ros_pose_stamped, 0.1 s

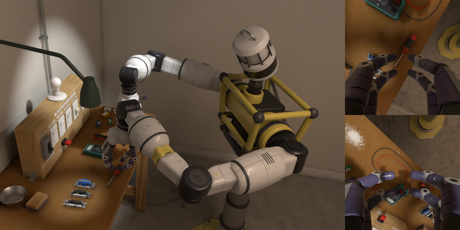R 680 -224 1056, -1 0 -100, -30 95 1, 40, tips 29 -33 210, 29 33 211, -29 33 211, -29 -33 211. L 775 18 1016, 16 -6 -99, -99 4 -16, 33, tips 30 29 234, 29 -30 235, -29 -30 234, -29 30 234. Camera 936 1361 2171, -26 -81 -53, -96 26 8
right_pose: {position: {x: 0.6802, y: -0.2240, z: 1.0563}, orientation: {x: 0.151, y: -0.989, z: -0.002, w: 0.003}}
right_gripper: {position: 0.0403}
right_thumb: {thumb_x: 0.0295, thumb_y: -0.0329, thumb_z: 0.2104}
right_index: {index_x: 0.0295, index_y: 0.0330, index_z: 0.2106}
right_middle: {middle_x: -0.0295, middle_y: 0.0330, middle_z: 0.2106}
right_ring: {ring_x: -0.0295, ring_y: -0.0330, ring_z: 0.2106}
left_pose: {position: {x: 0.7753, y: 0.0182, z: 1.0164}, orientation: {x: -0.690, y: 0.719, z: -0.075, w: 0.037}}
left_gripper: {position: 0.0331}
left_thumb: {thumb_x: 0.0299, thumb_y: 0.0289, thumb_z: 0.2341}
left_index: {index_x: 0.0295, index_y: -0.0299, index_z: 0.2350}
left_middle: {middle_x: -0.0295, middle_y: -0.0296, middle_z: 0.2341}
left_ring: {ring_x: -0.0295, ring_y: 0.0296, ring_z: 0.2340}

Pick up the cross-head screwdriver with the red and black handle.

right_pose: {position: {x: 0.7068, y: -0.1667, z: 1.0453}, orientation: {x: 0.236, y: -0.972, z: 0.002, w: 0.002}}
right_gripper: {position: 0.0408}
right_thumb: {thumb_x: 0.0295, thumb_y: -0.0329, thumb_z: 0.2103}
right_index: {index_x: 0.0295, index_y: 0.0333, index_z: 0.2107}
right_middle: {middle_x: -0.0295, middle_y: 0.0333, middle_z: 0.2107}
right_ring: {ring_x: -0.0295, ring_y: -0.0333, ring_z: 0.2107}
left_pose: {position: {x: 0.8087, y: 0.0677, z: 1.0303}, orientation: {x: -0.809, y: 0.583, z: -0.074, w: 0.022}}
left_gripper: {position: 0.0332}
left_thumb: {thumb_x: 0.0299, thumb_y: 0.0291, thumb_z: 0.2342}
left_index: {index_x: 0.0295, index_y: -0.0298, index_z: 0.2350}
left_middle: {middle_x: -0.0295, middle_y: -0.0297, middle_z: 0.2340}
left_ring: {ring_x: -0.0295, ring_y: 0.0297, ring_z: 0.2340}
